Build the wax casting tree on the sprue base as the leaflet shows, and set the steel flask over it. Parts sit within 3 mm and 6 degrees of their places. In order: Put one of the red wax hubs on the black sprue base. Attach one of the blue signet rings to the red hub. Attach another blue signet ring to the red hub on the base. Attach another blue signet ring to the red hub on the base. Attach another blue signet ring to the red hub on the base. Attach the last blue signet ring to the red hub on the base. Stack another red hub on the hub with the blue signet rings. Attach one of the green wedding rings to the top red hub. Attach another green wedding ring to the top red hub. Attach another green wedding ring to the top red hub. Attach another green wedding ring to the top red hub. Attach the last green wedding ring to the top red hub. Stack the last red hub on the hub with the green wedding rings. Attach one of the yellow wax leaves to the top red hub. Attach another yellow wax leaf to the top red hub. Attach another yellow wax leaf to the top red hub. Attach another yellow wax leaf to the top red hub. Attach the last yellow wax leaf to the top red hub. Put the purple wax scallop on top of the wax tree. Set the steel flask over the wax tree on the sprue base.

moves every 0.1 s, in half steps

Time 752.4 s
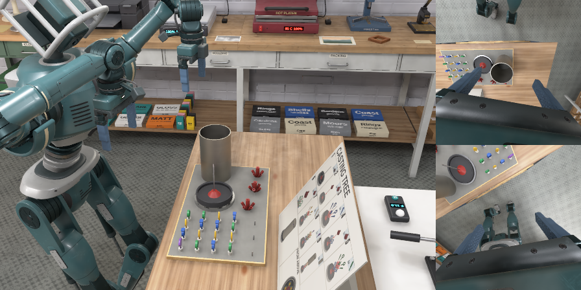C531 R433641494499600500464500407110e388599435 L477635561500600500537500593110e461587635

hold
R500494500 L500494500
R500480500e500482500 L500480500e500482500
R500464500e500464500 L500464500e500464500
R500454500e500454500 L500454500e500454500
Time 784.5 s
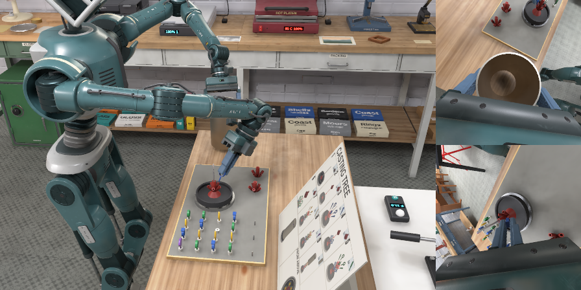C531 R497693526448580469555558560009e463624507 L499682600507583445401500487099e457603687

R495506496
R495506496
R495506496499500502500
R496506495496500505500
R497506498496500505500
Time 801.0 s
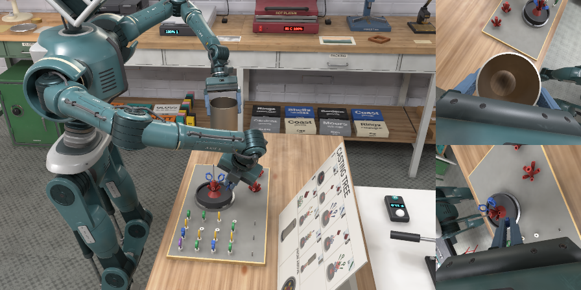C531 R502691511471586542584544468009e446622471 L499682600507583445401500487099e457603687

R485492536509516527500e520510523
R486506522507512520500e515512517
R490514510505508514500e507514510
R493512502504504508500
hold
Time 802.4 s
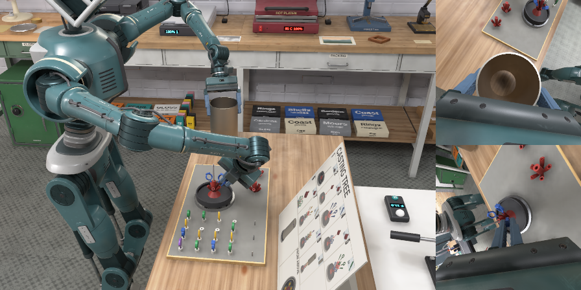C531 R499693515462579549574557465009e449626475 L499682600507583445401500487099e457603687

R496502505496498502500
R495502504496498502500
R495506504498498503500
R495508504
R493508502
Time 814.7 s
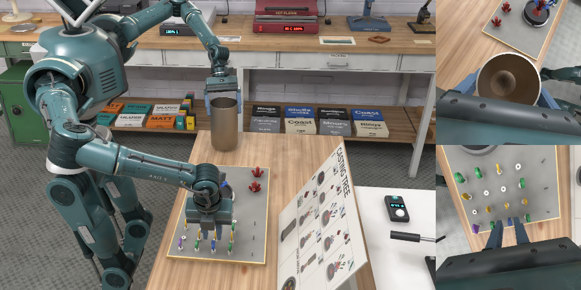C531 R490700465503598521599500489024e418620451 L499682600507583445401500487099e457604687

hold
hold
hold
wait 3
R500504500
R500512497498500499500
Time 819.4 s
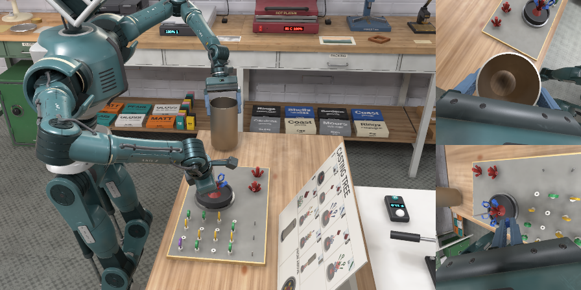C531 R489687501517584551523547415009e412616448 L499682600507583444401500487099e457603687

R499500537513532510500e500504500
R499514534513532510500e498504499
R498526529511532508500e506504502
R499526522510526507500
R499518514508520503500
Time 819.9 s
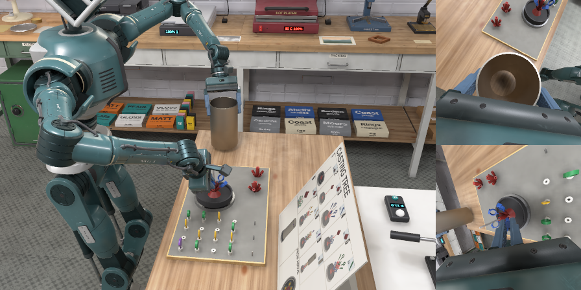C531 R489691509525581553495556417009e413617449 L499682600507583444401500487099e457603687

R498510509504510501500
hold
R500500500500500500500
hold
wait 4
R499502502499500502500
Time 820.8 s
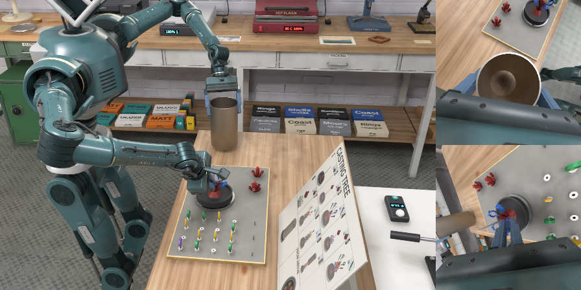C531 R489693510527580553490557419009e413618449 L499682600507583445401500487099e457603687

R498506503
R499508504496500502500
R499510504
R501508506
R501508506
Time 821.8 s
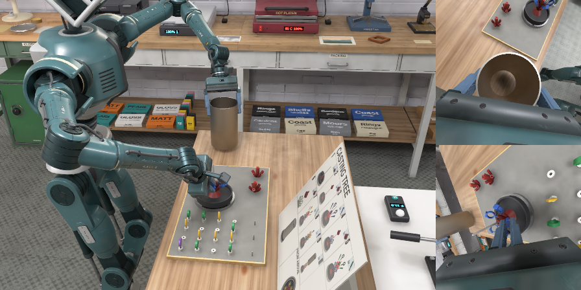C531 R489697512527579555490559420009e415620449 L499682600507583445401500487099e457603687

hold
hold
hold
R498500499500500500515
hold
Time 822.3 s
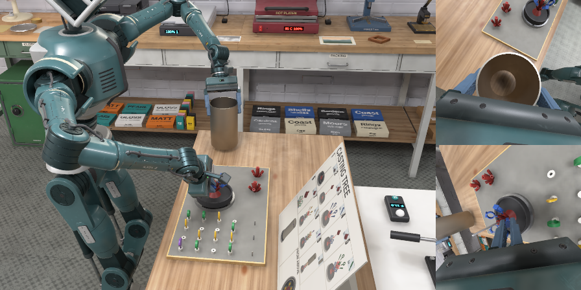C531 R489697512526579555490559420009e415620449 L499682600507583445401500487099e457603687

hold
hold
hold
hold
R499490494
R500482490498498499500
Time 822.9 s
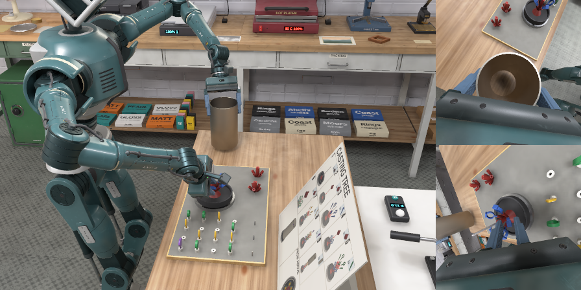C531 R489696512526579555490559420024e415620449 L499682600507583445401500487099e457603687

R510480487494492498503
R523484490488484499500
R536490499484476501500
R541494509481472498500
R538498519480470497503e563480536
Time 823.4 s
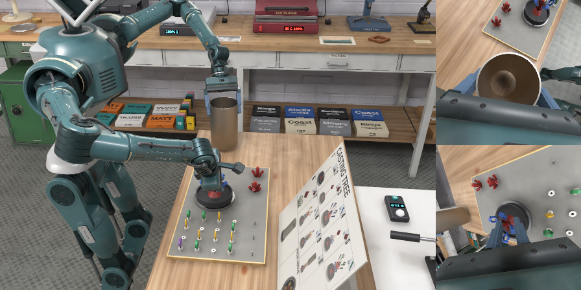C531 R496693511518585550504550414026e423617453 L499682600507583445401500487099e457603687

R538496526480470497500e568482542
R538496529478470499500
R535498529478470499500
R535498529480470497500
R538496529480470497500
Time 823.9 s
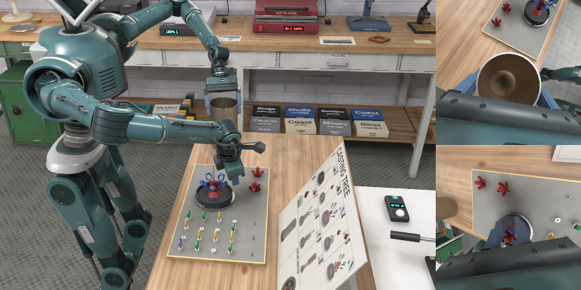C531 R505692517508592538527535410027e440614465 L499682600507583445401500487099e457603687

R537496528480470497500
R537496528480470497500
R537496528480472497500
R538498529480472497500
R533506525480470497500e540498566
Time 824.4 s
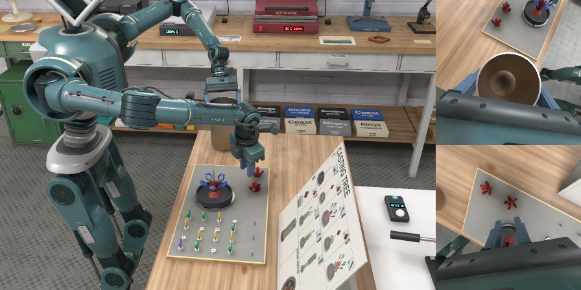C531 R516691525502598522552518417027e453613481 L499682600507583445401500487099e457603687

R527518521478470499500e536506565
R520530513480470497500e529514555
R514538508481472498500e522518547
R508534503484476498500
R502526501488484499500
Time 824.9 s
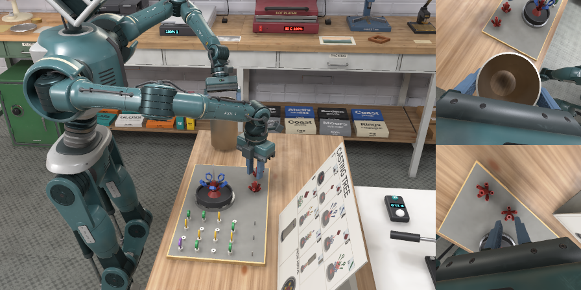C531 R522699529499600503575502434027e460617494 L499682600507583444401500487099e457603687

R500514500494492498500
R500504500
hold
R500498500500500500500
hold
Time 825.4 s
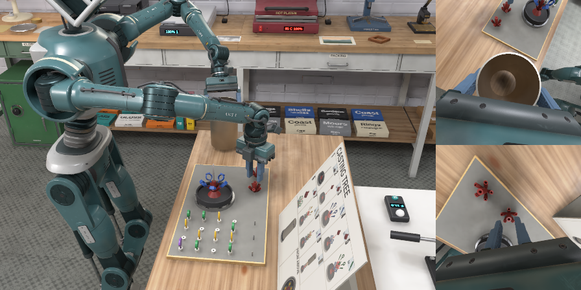C531 R522700529500600500577500436027e460617496 L499682600507583445401500487099e457603687

hold
hold
R498506499
R500514497499500502500
R501522498
R500524500
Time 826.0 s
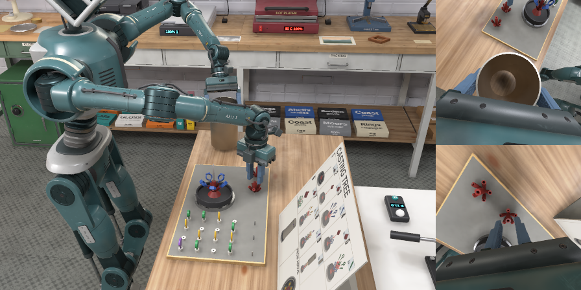C531 R522703529499600499577500436027e461620497 L499682600507583445401500487099e457603687

R500520500
R500514500
R500508500
hold
hold
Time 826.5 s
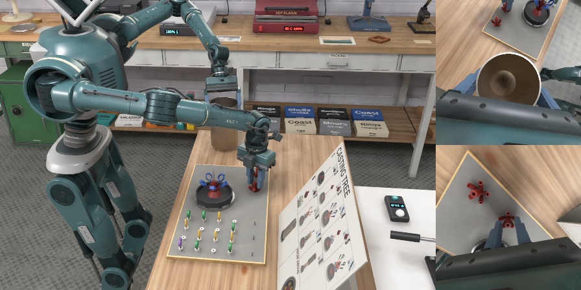C531 R522707529499600499577500436027e461622498 L499682600507583445401500487099e457603687

R498498499498500499480
hold
R498498499500500500500
hold
hold
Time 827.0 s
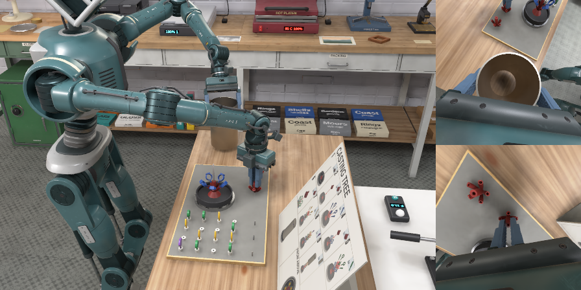C531 R522706529499600499577500436011e461622497 L499682600507583445401500487099e457603687

hold
R500500500500500500496
R500500500500500500504
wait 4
R496484499
R491466498500498500500
R478442493500496500500e486452469
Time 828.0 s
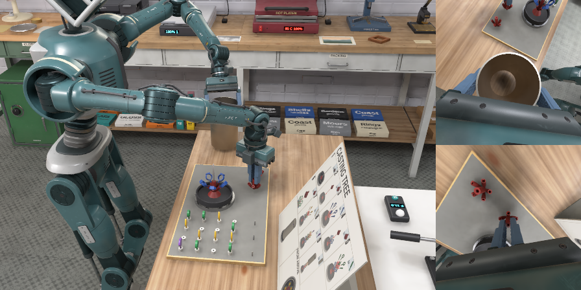C531 R521702529499600499578500437011e460619496 L499682600507583444401500487099e457603687

R458428488500492500500e478436456
R441424482500490500500e465432441
R430428479502490501500e455440433
R427432477502490501500e452444438
R425432476502490501500
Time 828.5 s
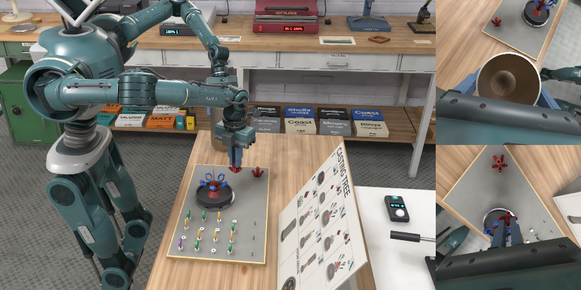C531 R505683523500600499583500444011e451603481 L499682600507583444401500487099e457603687

R424432477499490502500
R429434478499490502500
R441450482502492501500
R460468487502494501500
R479486494
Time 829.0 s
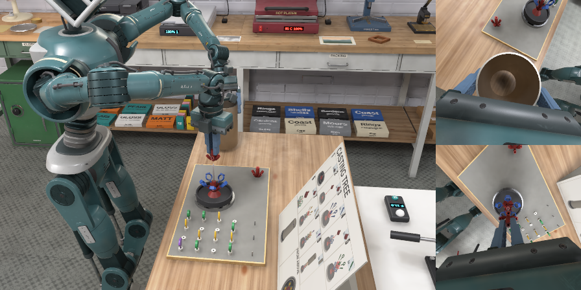C531 R491670519500600500587500450011e438595469 L499682600507583445401500487099e457604687

hold
R497500500
R498500499
hold
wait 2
R500504500
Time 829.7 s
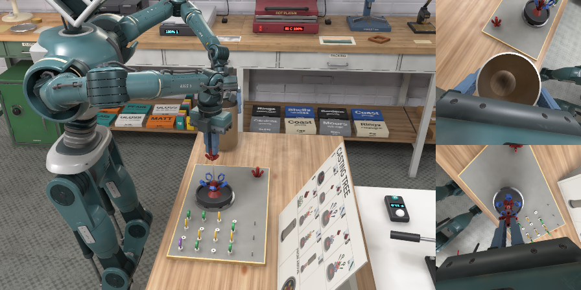C531 R490670519500600500587500450011e438595469 L499682600507583445401500487099e457603687

R498508499
R498514499
R498516499e505502504
R500518500e505500504
R500516500
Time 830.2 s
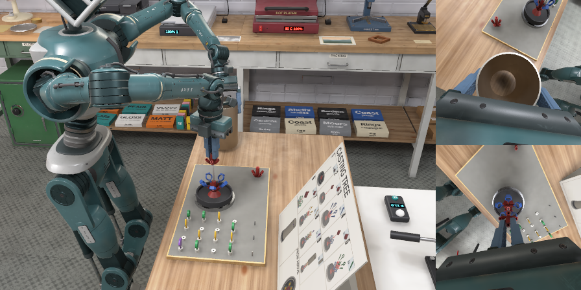C531 R490674519499600500587500450011e438596469 L499682600507583444401500487099e457603687

R500528500
R498542499
R497552498
R497554498
R497548498
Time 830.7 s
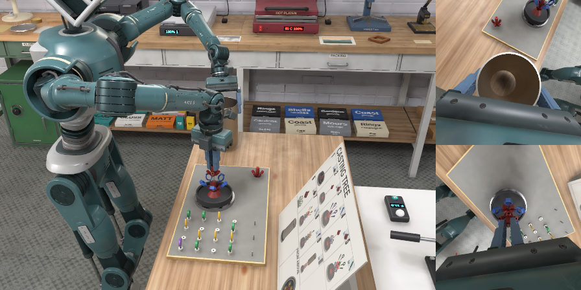C531 R490685519500600500587500450011e441601469 L499682600507583444401500487099e457603687

R497536498
R497520498e505506504
R497510498e502498504
R497504498
hold
hold
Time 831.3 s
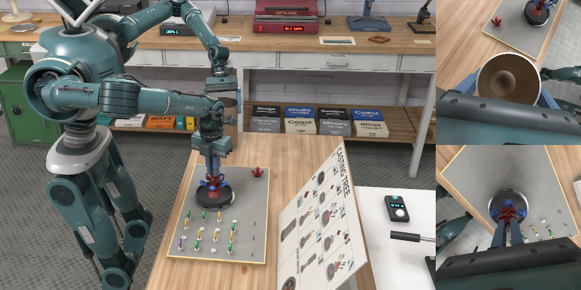C531 R490689519500600500587500450011e442602470 L499682600507583444401500487099e457604687

R498500499500500500500
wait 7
R498500499500500500511
hold
hold
hold
hold
hold
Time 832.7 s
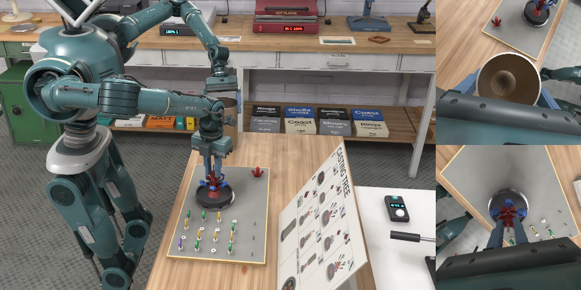C531 R490689519500600500587500450022e442602470 L499682600507583445401500487099e457604687

R498488499
R498478496
R498472489
R503472477501496498500
R510490447504490498500
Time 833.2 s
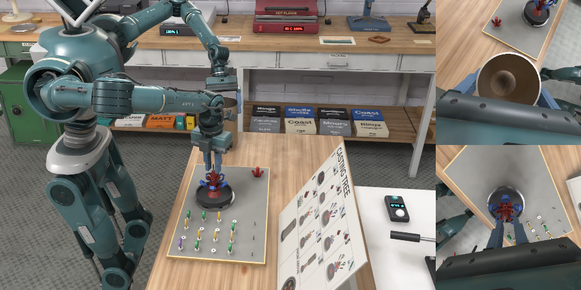C531 R491684515501600501588500452022e439601468 L499682600507583444401500487099e457604687

R515512421506484499500
R518526403507482498500
R521528400507482498500e465546461
R519530399507480498500e467542467
R518530401507480498500e473532477
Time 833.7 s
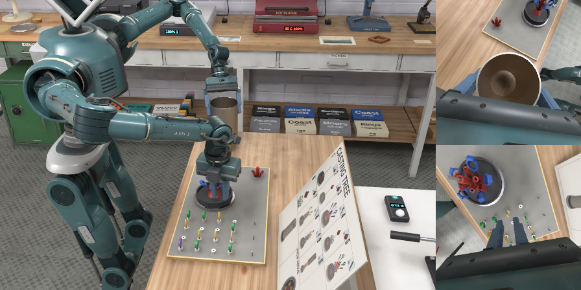C531 R496691490501600508595502468022e430610458 L499682600507583445401500487099e457603687

R518530401508480496500e482528484
R518528401508480496500
R518530401507482498500
R516530409505482496500
R513528434504484498500
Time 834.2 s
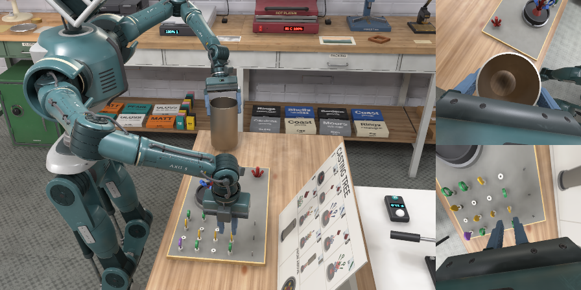C531 R500699465501599516599501484022e428618456 L499682600507583445401500487099e457603687

R506522462504490498500
R504512485
R499504494498498499500
R500500500
hold
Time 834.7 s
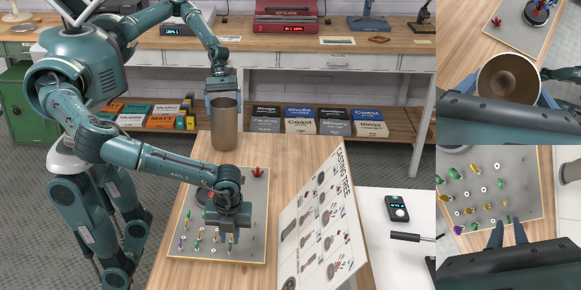C531 R501701462501599517599501488022e429621457 L499682600507583445401500487099e457603687

hold
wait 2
R500504500
R500512500
R500520500
R498522499
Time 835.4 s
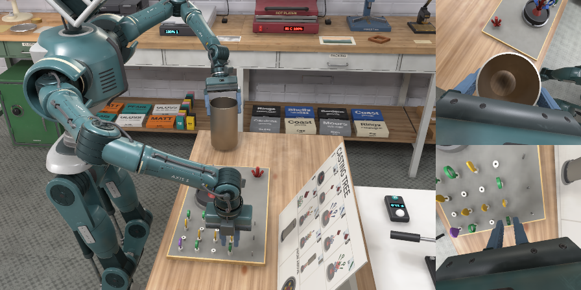C531 R501704462501599516599501488022e430622457 L499682600507583445401500487099e457604687

R498518499
R500514500
hold
hold
hold
R498498499500500500479
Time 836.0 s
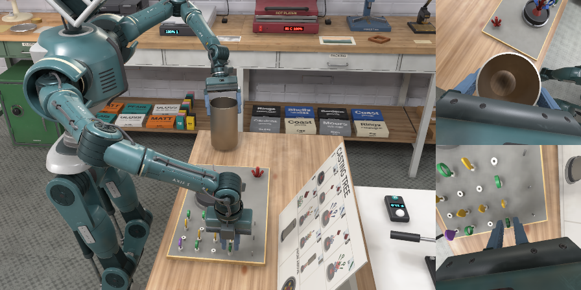C531 R501707462501599516599501488022e431624458 L499682600507583445401500487099e457603687

hold
hold
hold
hold
hold
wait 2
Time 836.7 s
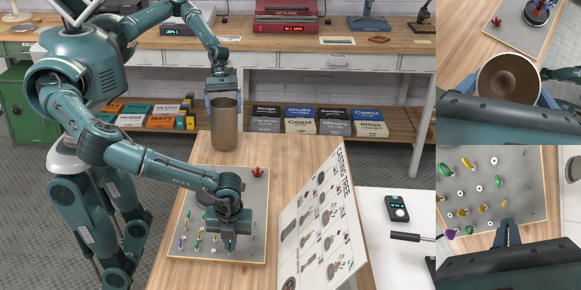C531 R501706462501599516599501488006e431624457 L499682600507583445401500487099e457604687

R499492502e500488500
R500480503
R500460513499492504500
R499446527497482510500
R497450550494476518500
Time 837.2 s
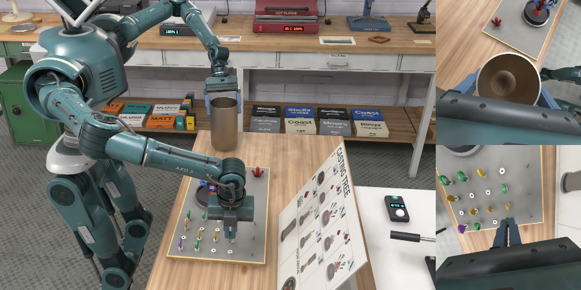C531 R501698466495599515600506496006e432620458 L499682600507583445401500487099e457603687

R495460572493472520500
R496470585491468521500e547476541
R494476591493468522500e551478549
R494476594493468522500
R494476591493468520500
